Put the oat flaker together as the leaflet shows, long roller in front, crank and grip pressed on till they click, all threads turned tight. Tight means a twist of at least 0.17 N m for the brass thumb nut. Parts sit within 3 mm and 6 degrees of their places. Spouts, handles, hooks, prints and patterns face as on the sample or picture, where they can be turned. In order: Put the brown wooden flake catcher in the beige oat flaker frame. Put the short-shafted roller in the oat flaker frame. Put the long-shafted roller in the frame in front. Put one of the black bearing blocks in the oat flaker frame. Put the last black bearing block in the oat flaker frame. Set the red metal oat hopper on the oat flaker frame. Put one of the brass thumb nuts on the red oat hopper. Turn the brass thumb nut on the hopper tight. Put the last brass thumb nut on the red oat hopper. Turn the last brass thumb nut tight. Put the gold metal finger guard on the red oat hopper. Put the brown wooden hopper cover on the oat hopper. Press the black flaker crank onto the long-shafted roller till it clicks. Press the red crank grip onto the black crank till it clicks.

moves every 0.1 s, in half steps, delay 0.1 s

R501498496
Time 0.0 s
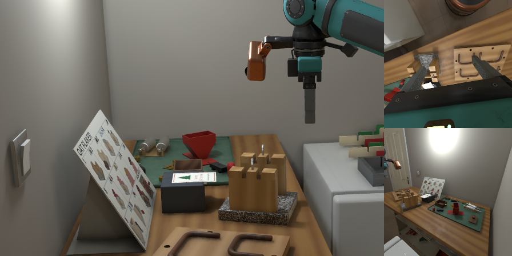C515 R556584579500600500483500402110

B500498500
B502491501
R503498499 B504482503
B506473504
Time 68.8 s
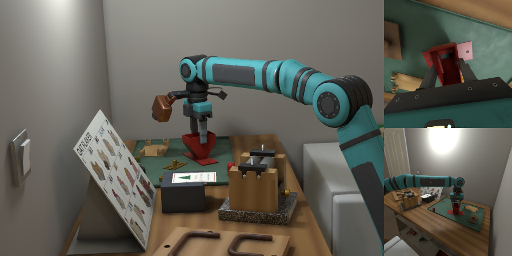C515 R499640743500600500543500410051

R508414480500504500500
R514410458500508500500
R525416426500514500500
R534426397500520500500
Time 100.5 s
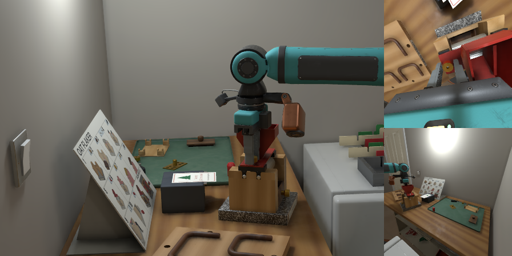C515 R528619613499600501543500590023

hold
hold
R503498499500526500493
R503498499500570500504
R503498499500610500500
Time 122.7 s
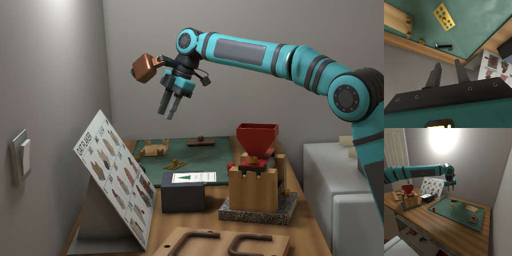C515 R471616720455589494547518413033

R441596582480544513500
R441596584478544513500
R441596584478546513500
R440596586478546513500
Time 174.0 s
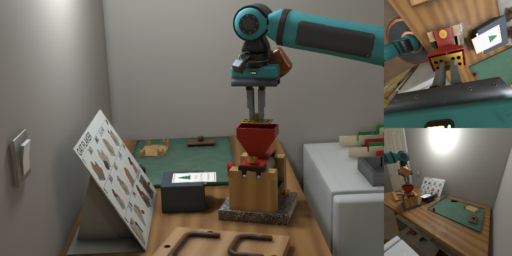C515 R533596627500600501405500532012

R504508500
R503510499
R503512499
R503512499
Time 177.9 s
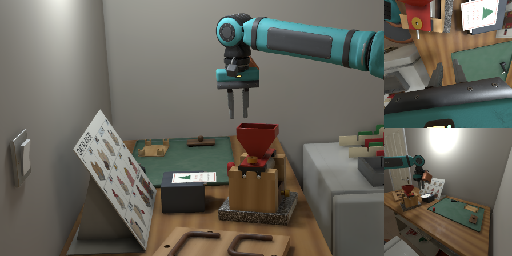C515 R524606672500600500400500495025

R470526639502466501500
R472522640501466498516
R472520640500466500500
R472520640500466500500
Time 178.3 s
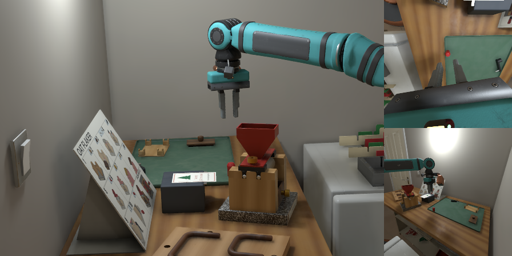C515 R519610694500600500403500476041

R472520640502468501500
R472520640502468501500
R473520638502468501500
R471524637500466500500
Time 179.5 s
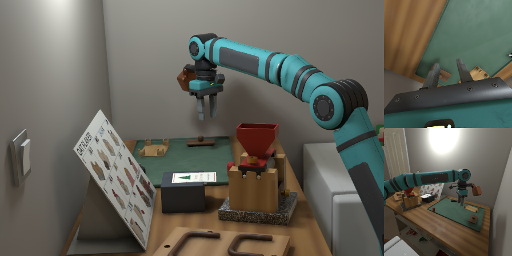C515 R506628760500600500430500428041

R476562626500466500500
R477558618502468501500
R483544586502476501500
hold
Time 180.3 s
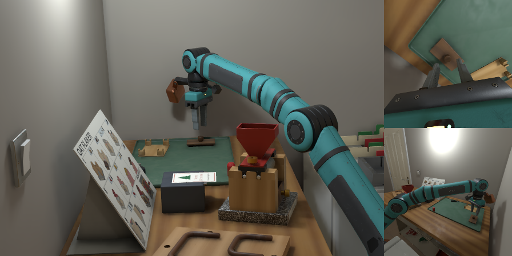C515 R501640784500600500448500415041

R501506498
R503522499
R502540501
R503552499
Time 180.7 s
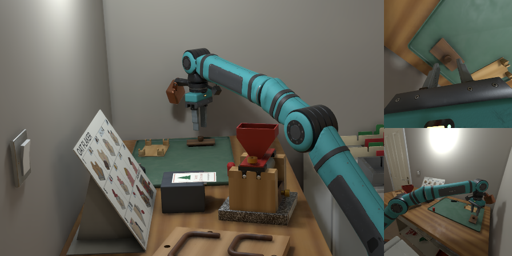C515 R501642784500600500448500415041

R503548499
R503534497500500500500
R501518498
hold
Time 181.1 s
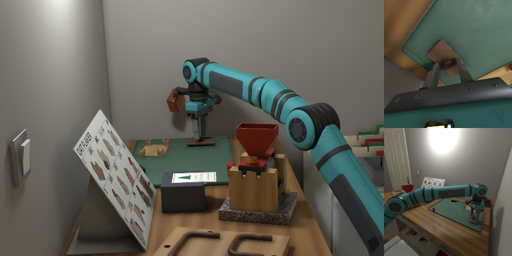C515 R501650784500600500448500415041

R501500498
R503498497500500500469
R503496497
hold
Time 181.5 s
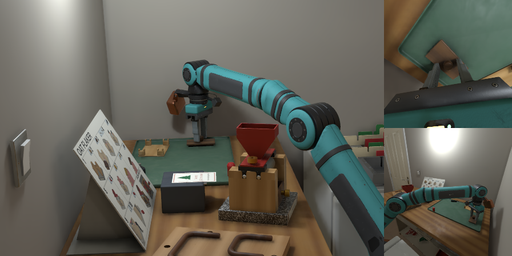C515 R501651784500600500448500415021

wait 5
R501494496
hold
hold
R501466496
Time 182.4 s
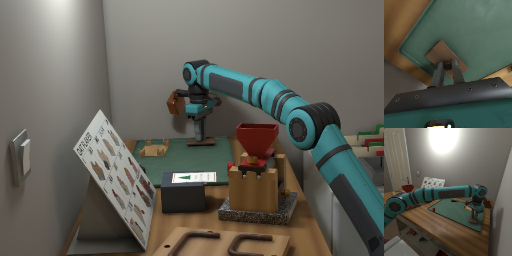C515 R501650784500600500448500415019

R502438494
R507418483
R512414464500502500500
R519422430500504500500
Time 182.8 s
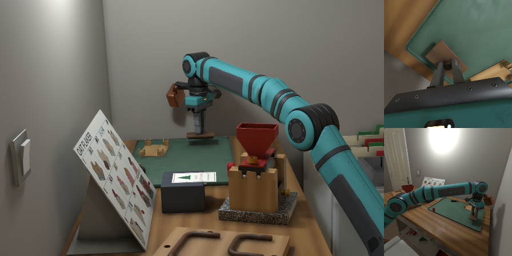C515 R501641782500600500448500415019

R527428399500506500500
R534436378500506500500
R537440369500508500500
R538444367500508500500
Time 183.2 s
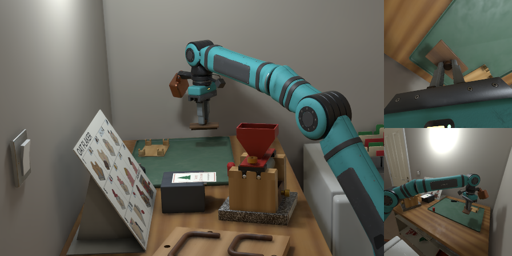C515 R506630765500600500445500417019

R538444367500508500500
R537444364500508500500
R539442365500508500500
R539442365500508500500
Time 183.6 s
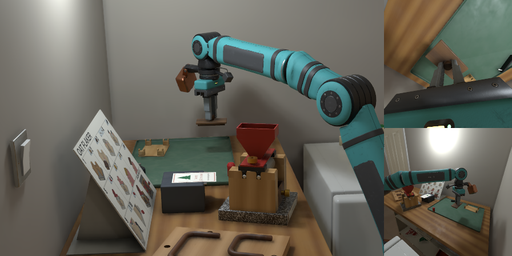C515 R511622744500600500441500419019

R536442366500506500500
R536442366500508500500
R538444367
R539444365499508502500
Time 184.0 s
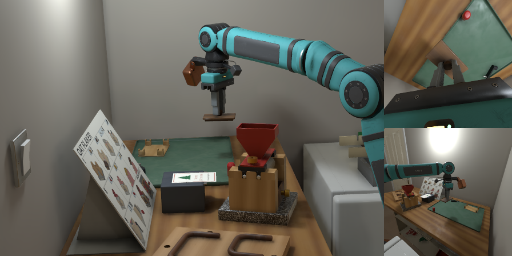C515 R516613723500600500438501422019

R541444366499508502500
R541444366500508500500
R541444366498508499500
R541446366498508499500
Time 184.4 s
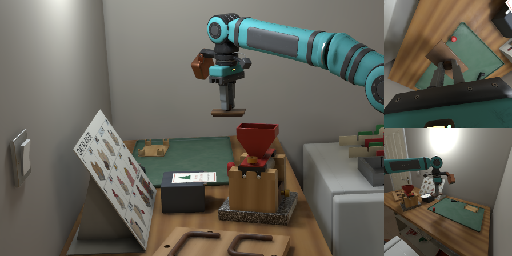C515 R522605702500600501434500425019

R539446365498508499500
R537450364500508500500
R534454361500508500500
R529462358
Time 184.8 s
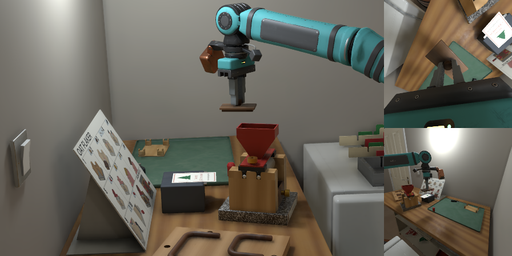C515 R528597680500600500431501428019

R526468355499506502500
R522474354497508501500
R520478353497508501500
R516480353498508499500
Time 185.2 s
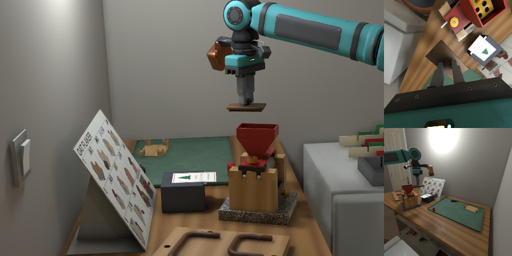C515 R531593657500600500428500430019

R516482353500508500500
R516482353500508500500
R515484360
R511498397497504501500
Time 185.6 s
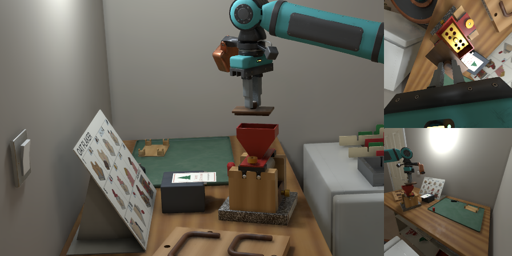C515 R533590634500600501425501433019

R506512442
R503516477
R502510494
hold
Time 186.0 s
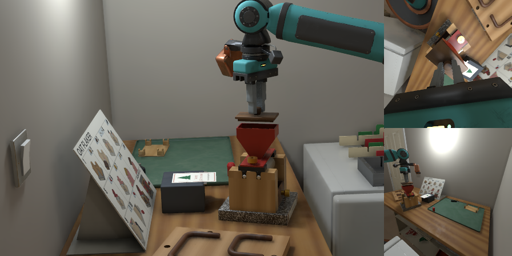C515 R533592627500600499425500434019

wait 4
R502500501
hold
hold
hold
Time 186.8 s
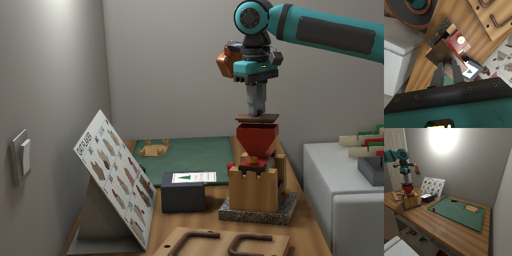C515 R534593627500600499425500434019

hold
R502500501
R500502500503500499500
R500506500
R500508500
R503512499
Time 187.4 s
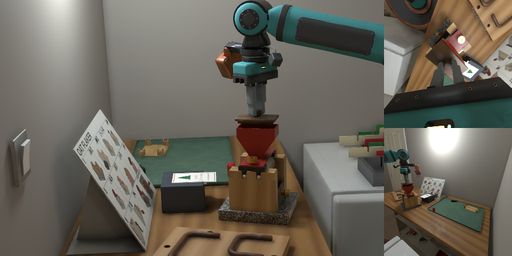C515 R533594627501600500425501434019

R503512499
R503512499
R503514499
R503514499
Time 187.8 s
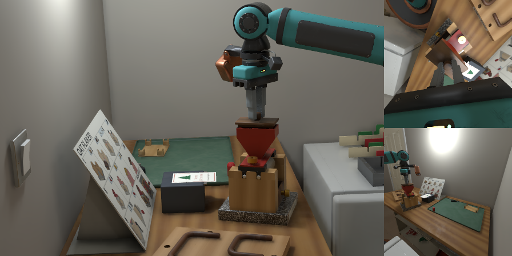C515 R533596627501600500425501434019

R503510499
hold
hold
R502500501500500500512
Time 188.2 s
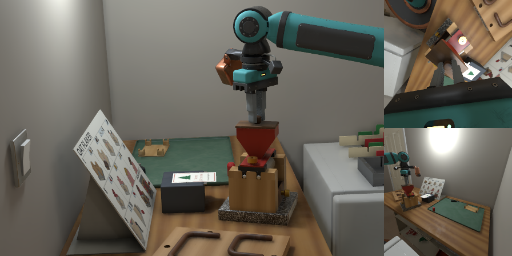C515 R533597627501600500425501434019

hold
hold
R503498499
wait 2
R503466499
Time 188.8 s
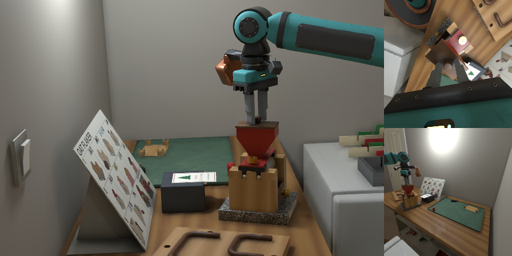C515 R533598627501600500425501434031

R499438502
R488426513502502501500
R473442530
R452482554500504500500
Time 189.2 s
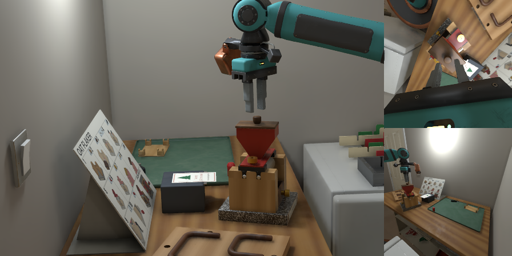C515 R532588629500600501424501435031

R434520575500506500500
R421548589500508500500
R417560594500508500500
R416562598502508501500
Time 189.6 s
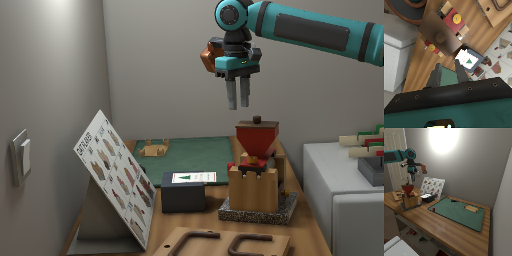C515 R520593642501600500422501437031

R415562600502506501500
R415558600502506501500
R414556601502506501495
R414554601502508501500
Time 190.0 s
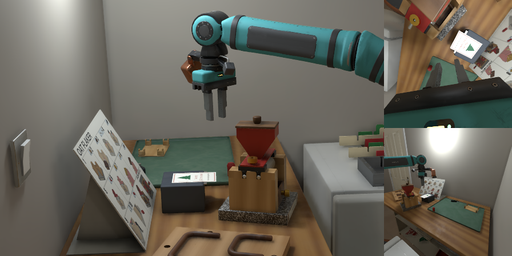C515 R506603658501600501420501440026

R414554601502508501500
R415556600502508501500
R414558597502506501500
R413562594502506501500
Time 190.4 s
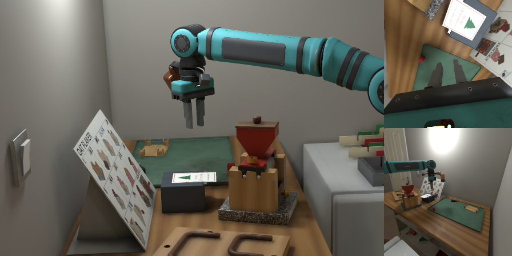C515 R492613674501600501417501444026

R411564594502506501500
R412566592502508501500
R412566590502508501500
R412566590502508501500
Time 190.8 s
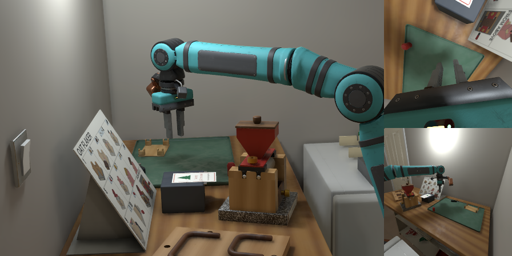C515 R478623690501600502415502447026

R412566590502506501500
R412568592502506501500
R412568590502506501500
R412568590502508501500
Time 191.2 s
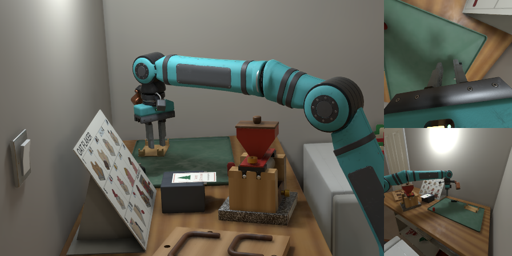C515 R464634705501600502413502450026

R416564585
R439546562
R467524534499502502500
hold
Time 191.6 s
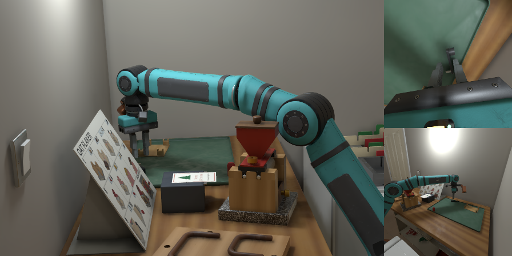C515 R452643716501600502412502452026

hold
hold
hold
R501516498
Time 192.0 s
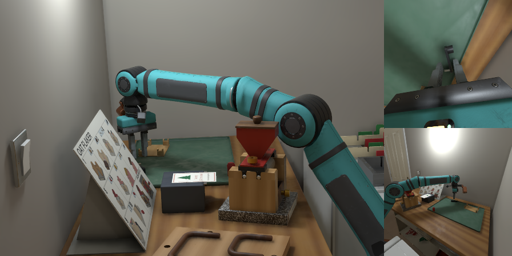C515 R452643717501600502412501452026

R501534498
R501550498
R501554498
R503542499
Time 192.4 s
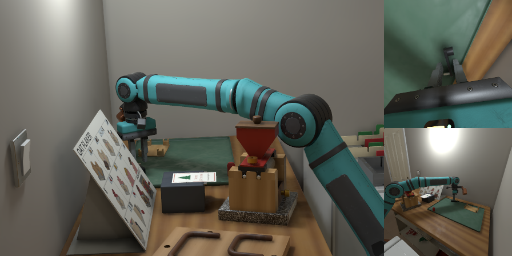C515 R452650717501600502412502452026

R503526499
R503512499
hold
hold
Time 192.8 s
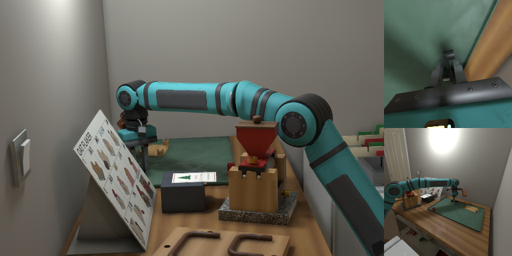C515 R452654717501600502412501452026

hold
R501496496500502500474
hold
hold
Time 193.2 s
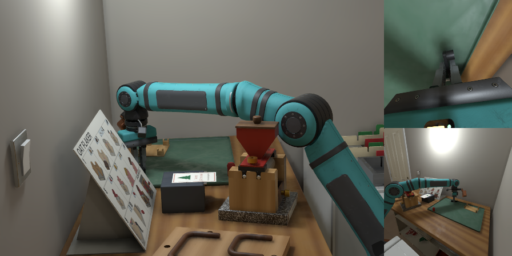C515 R452654717501600502412501453006

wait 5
R503494497
hold
hold
R501466498
R503440497502498501500
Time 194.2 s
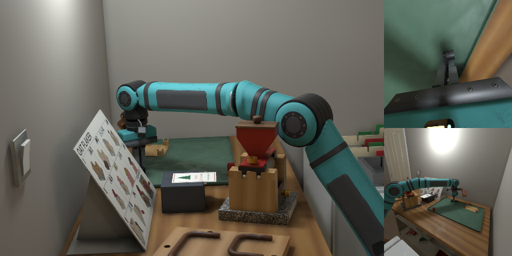C515 R452654716501600502412502453005

R517420490501496503500
R538418476503492503500
R568430460502484505500
R594444443503478508500
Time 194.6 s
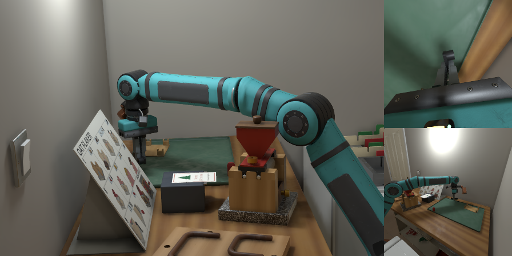C515 R455643715499600503413501451005

R611456432503474510500
R620464427504472510500
R622470426504472510500
R623474424504472510500
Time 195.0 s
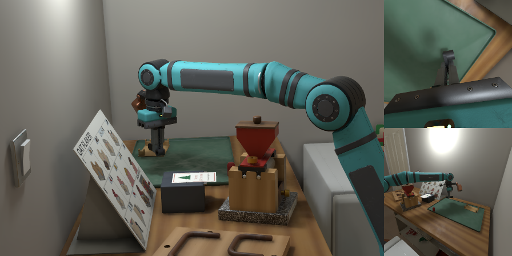C515 R472636705494600504421498439005

R625478425504472510500
R625480425506472511500
R625484425507472509500
R625486425507472509500
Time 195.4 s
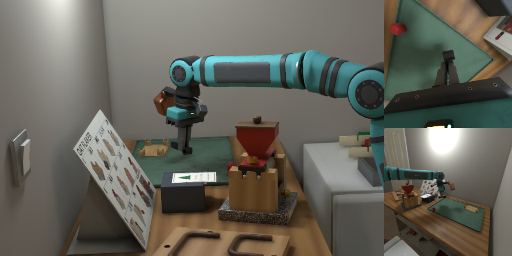C515 R491633693487599506432495427005

R625486425507472509500
R625486425507472509500
R625484425509472510500
R625482425510472508500
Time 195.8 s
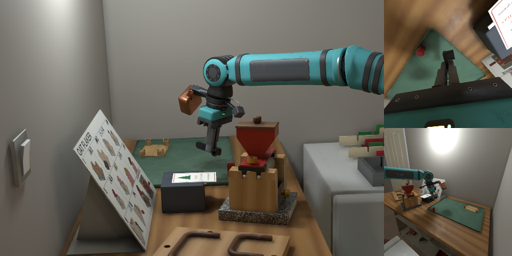C515 R511631681481598508444495417005

R625480425510474508500
R625478425510474508500
R625478425510474508500
R618478426510474508500
